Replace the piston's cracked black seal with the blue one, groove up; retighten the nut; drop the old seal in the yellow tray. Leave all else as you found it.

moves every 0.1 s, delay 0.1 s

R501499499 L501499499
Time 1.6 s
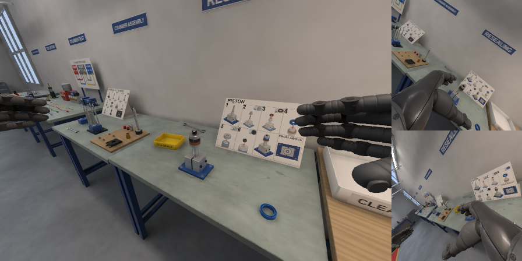C525 R532516282407523528528498596096t515488623i521606624m504606625r487607622l472604602e623564254 L425516306593527523523505403096t515512623i521394624m504394625r487393622l472396602e366575241 E509511

R501497498 L501497498
R501492497e501493495 L501492497e500494500
R500486496501500500500e502487490 L500485496501500500500e501488499
R500479496e502481486 L500478496e501481497
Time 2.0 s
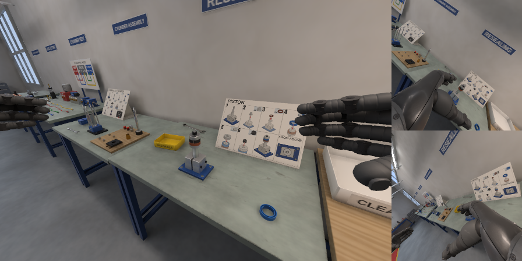C524 R533516283407523528528498596096t515488623i521606624m504606625r487607622l472604602e623564255 L425516307593527523523505403096t515512623i521394624m504394625r487393622l472396602e366576242 E509511

R500475496e501478486 L500474496e500476495
R501471498e500474486 L501470498e499470494
R501469498e500472487 L501469499e498467493
R501471499e499474489 L501471499e498469493
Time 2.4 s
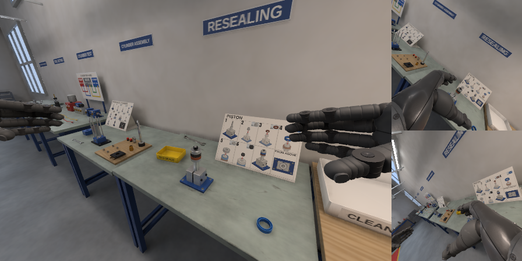C521 R534518290407523528528497596096t515488623i521606624m504606625r487607622l472604602e624568258 L426518314593527523523506403096t515512623i521394624m504394625r487393622l472396602e367579249 E509511

R501474500e499476489 L501474499e499472493
R501476500e500478488 L501475500e499474494
R501476500e500478489 L501476500e499474494
R501476500e499478490 L501476500e499474494
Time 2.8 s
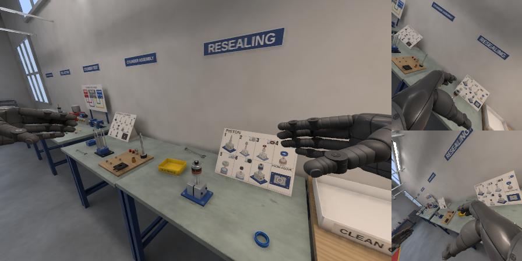C518 R535520297407523528529497596096t515488623i521606624m504606625r487607622l472604602e625570260 L427520321593527523522505403096t515512623i521394624m504394625r487393622l472396602e367579254 E509511

R501476500e499478491 L501476500e499474494
R501475500e500477491 L501475501e499473495
R501476501e500477492 L501475501e499473495
R501477501e500477492 L501476501e499474496
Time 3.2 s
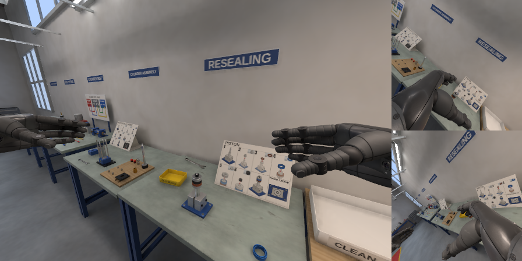C515 R536522303407523529529497596096t515488623i521606624m504606625r487607622l472604602e626572263 L428522328593527523522505403096t515512623i521394624m504394625r487393622l472396602e368580258 E509511

R502480501e500480492 L501479501e500478497
R502479501e500480493 L501479501e500478497
R502478501e499479494 L501478501e500477497
R501477501e499477495 L501477501e500475497
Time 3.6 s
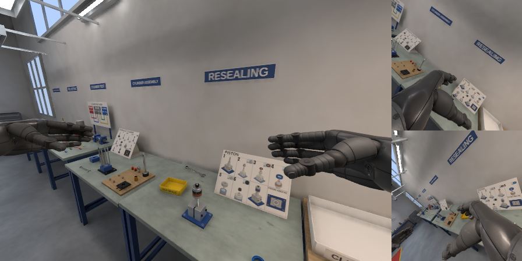C513 R536523308407523529529497596096t515488623i521606624m504606625r487607622l472604602e626574264 L429523333594527523522506403096t515512623i521394624m504394625r487393622l472396602e369580261 E509511

R501478501e500477495 L501477501e501477498
R501480501e500479494 L502479501e501479500
R502484501e501482492 L502484501e503485502
R502489501499500500500e501487494 L502489501499500500500e503491503
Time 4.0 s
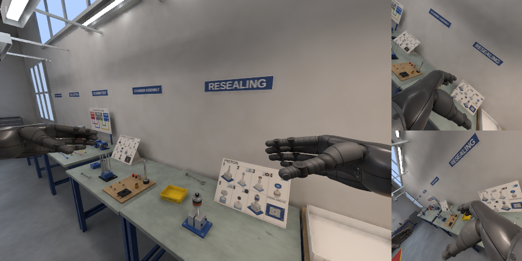C512 R537525312407523529529497596096t515488623i521606624m504606625r487607622l472604602e627575265 L429525336593527523522506403096t515512623i521394624m504394625r487393622l472396602e369581263 E509511

Re501493496 L501495501e502497503
R501499501 L501499501
hold
hold
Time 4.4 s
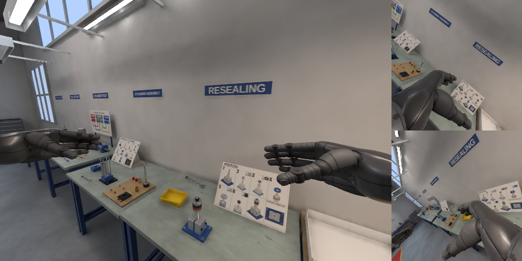C512 R537527313407523528529498596096t515488623i521606624m504606625r487607622l472604602e627575264 L430527338593527523522504403096t515512623i521394624m504394625r487393622l472396602e370582265 E509511

hold
hold
B501502499
B506507495
B512514489
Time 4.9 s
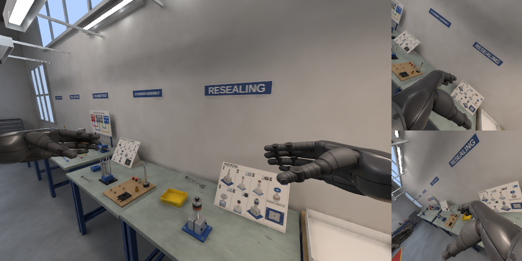C512 R537527313407523529529498596096t515488623i521606624m504606625r487607622l472604602e627575265 L430527338593527523522505403096t515512623i521394624m504394625r487393622l472396602e370582265 E509511

R498500503500500500500 B519522483
B526530477
B532537472
B537543468
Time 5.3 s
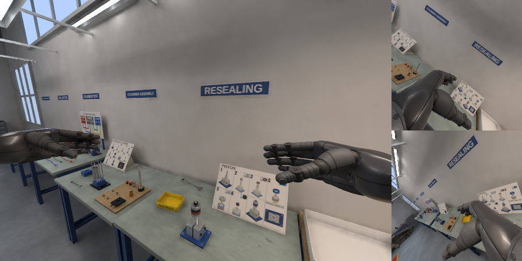C511 R537527314407523529529497596096t515488623i521606624m504606625r487607622l472604602e627575265 L429527338593527523523505403096t515512623i521394624m504394625r487393622l472396602e371582263 E509511

B541547464
B544549461
B546552459
B547553459
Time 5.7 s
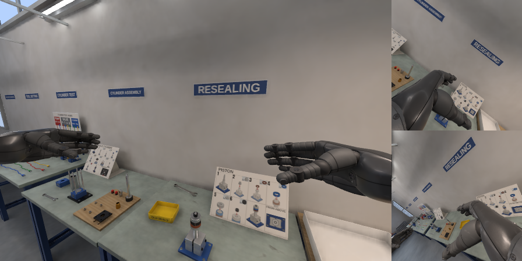C512 R537527313407523529529497596096t515488623i521606624m504606625r487607622l472604602e629575264 L430527338593527523522505403096t515512623i521394624m504394625r487393622l472396602e372582261 E509511

B547553459
B547552460
B545551461
B541546464
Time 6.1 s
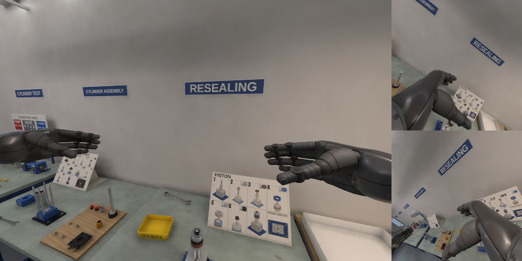C512 R537527313407523529529497596096t515488623i521606624m504606625r487607622l472604602e629575264 L430527338594527523522505403096t515512623i521394624m504394625r487393622l472396602e373582261 E509511

B537542467
B532537471
B526531477
B520524482
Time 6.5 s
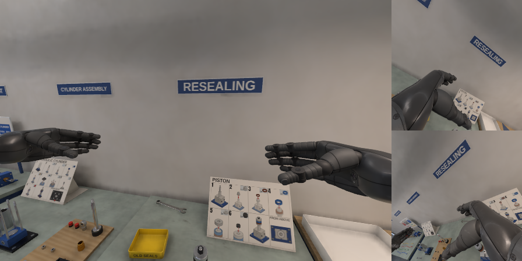C512 R538527313407523529529498596096t515488623i521606624m504606625r487607622l472604602e629575263 L430527337594527523522504403096t515512623i521394624m504394625r487393622l472396602e372582261 E509511

B513516488
B507508494
hold
hold
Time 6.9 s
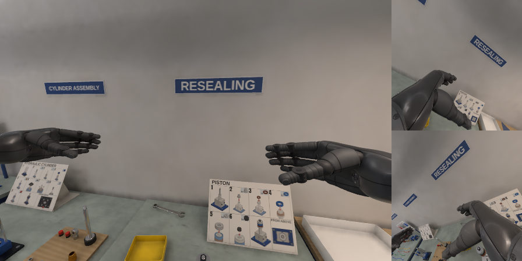C512 R538527313407523528529498596096t515488623i521606624m504606625r487607622l472604602e629575263 L430527337594527523522504403096t515512623i521394624m504394625r487393622l472396602e371582264 E509511

hold
hold
hold
hold
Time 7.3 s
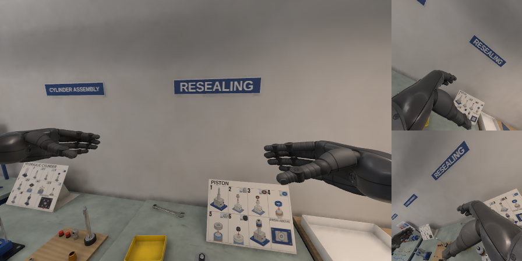C512 R537527313407523529529498596096t515488623i521606624m504606625r487607622l472604602e627575265 L430527338593527523522505403096t515512623i521394624m504394625r487393622l472396602e370582265 E509511

hold
hold
hold
E499512
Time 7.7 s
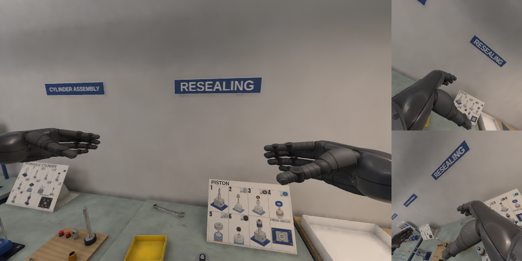C512 R537527313407523529529498596096t515488623i521606624m504606625r487607622l472604602e627575265 L430527338593527523522505403096t515512623i521394624m504394625r487393622l472396602e370582265 E509511

E497538
E494573
E492604
E490619
